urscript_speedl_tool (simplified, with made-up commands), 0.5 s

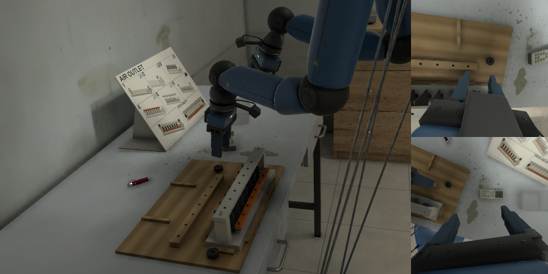R 101 428 1333, -39 91 15, -15 -23 96, 94. L -13 534 1165, -12 98 17, 44 -10 89, 44. Base. Camera 645, -4 39 92, 99 10 0

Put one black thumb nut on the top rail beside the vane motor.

right: speedl(in_tool([0.000, 0.000, 0.000, 0.00, 0.00, 0.00]), a=5)
right: rq_move(0)
left: speedl(in_tool([0.051, 0.070, 0.096, -0.04, 0.11, 0.96]), a=5)
left: rq_move(137)
set_base([0.000, 0.000, 0.000])
